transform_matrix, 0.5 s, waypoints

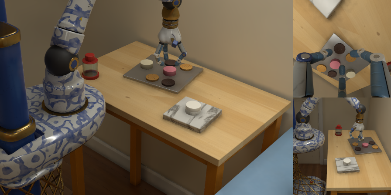R 501 -93 122, -2 0 -100, -37 93 1, 49, tips 0 -36 143, 27 15 140, -27 15 140. Base. Camera -833 -1160 983, 64 57 -52, 67 -74 2
matrix: -0.928 -0.373 -0.021 0.501 -0.373 0.928 -0.001 -0.093 0.020 0.007 -1.000 0.122; gripper: 0.049; thumb: 0.000 -0.036 0.143; index: 0.027 0.015 0.140; middle: -0.027 0.015 0.140
base: 0.000 0.000 0.000

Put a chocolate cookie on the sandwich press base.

matrix: -0.901 -0.434 -0.010 0.521 -0.434 0.901 0.001 -0.081 0.008 0.005 -1.000 0.062; gripper: 0.063; thumb: 0.000 -0.040 0.141; index: 0.035 0.020 0.141; middle: -0.035 0.020 0.141
